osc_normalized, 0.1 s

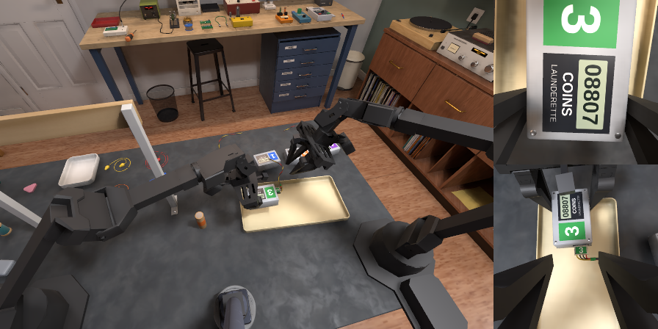R 280 -207 192, -3 48 -88, 100 0 -4, 36. L 271 -98 77, -1 -23 -97, -100 1 1, 60. Camera -84 -14 664, 64 -11 -76, -18 -98 0

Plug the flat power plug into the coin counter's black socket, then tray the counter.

[-0.003, -0.044, 0.012, 0.002, -0.003, -0.004, -0.08, 0.000, -0.027, -0.078, 0.006, -0.006, 0.003, -0.52]
